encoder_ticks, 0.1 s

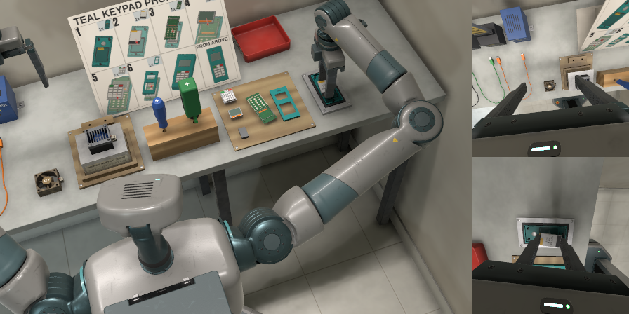R joints 134 76 -115 97 -78 106 -63, 491 -572 45, 0 -1 -100, -99 13 0, 52. L joints 146 26 -124 76 138 -100 39, 581 212 264, 0 0 -100, 0 -100 0, 128. Torso joints 459. Base. Camera -477 -65 1286, 55 -13 -83, -31 -95 -6
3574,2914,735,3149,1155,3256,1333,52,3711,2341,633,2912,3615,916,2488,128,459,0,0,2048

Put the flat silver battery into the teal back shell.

3560,2921,737,3135,1147,3250,1238,48,3711,2342,633,2912,3615,916,2487,128,459,0,0,2048
